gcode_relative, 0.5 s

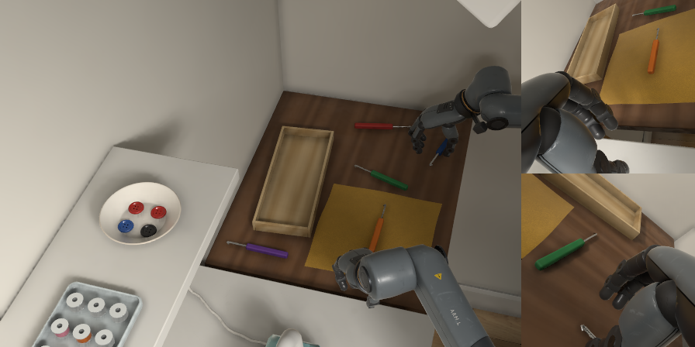R 378 -326 56, 0 0 -100, 100 -6 0, 44, tips 17 16 124, 26 77 125, 6 77 125, -15 77 121. L 437 147 120, -1 -1 -100, -61 79 0, 34, tips 16 -21 123, 26 -72 124, 6 -72 125, -15 -72 121. Base. Camera 289 951 1275, 27 -65 -71, -95 -31 -8

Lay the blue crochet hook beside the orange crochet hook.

T1 G91 G1 X-12.7 Y-40.1 Z7.4 A0.0 B0.4 C-12.6 S44.2
T2 G91 G1 X0.0 Y0.0 Z0.0 A0.0 B0.0 C0.0 S33.7
